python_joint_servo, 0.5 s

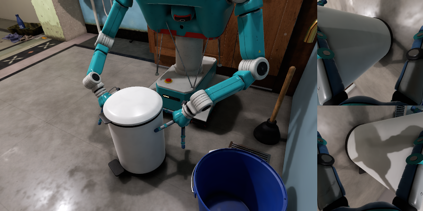R joints 46 33 -30 74 77 -55 -24, 534 -149 212, 10 67 -74, 79 40 47, 126, tips 0 -105 99, 104 0 100, 0 105 100, -104 0 100. L joints 34 25 -23 90 50 -55 0, 502 126 214, 25 -58 -77, -87 22 -45, 126, tips 0 105 99, 105 0 99, 0 -105 99, -104 0 100. Torso joints 9. Camera 1060 454 871, -65 -43 -62, -51 86 -7
right.servo_j([0.795, 0.580, -0.522, 1.298, 1.345, -0.962, -0.426])
right.gripper.move(0.126)
right.move_thumb(0.000, -0.105, 0.099)
right.move_index(0.104, 0.000, 0.100)
right.move_middle(0.000, 0.105, 0.100)
right.move_ring(-0.104, 0.000, 0.100)
left.servo_j([0.590, 0.445, -0.401, 1.576, 0.881, -0.963, -0.007])
left.gripper.move(0.126)
left.move_thumb(0.000, 0.105, 0.099)
left.move_index(0.105, 0.000, 0.099)
left.move_middle(0.000, -0.105, 0.099)
left.move_ring(-0.104, 0.000, 0.100)
torso.move(0.009)

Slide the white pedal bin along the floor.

right.servo_j([0.567, 0.734, -0.454, 1.519, 1.402, -0.953, -0.479])
right.move_thumb(0.000, -0.105, 0.100)
right.move_index(0.106, 0.000, 0.097)
right.move_middle(0.000, 0.107, 0.097)
right.move_ring(-0.105, 0.000, 0.099)
left.servo_j([0.470, 0.334, -0.501, 1.740, 0.609, -0.979, 0.168])
left.move_index(0.106, 0.000, 0.097)
left.move_middle(0.000, -0.106, 0.097)
left.move_ring(-0.105, 0.000, 0.098)
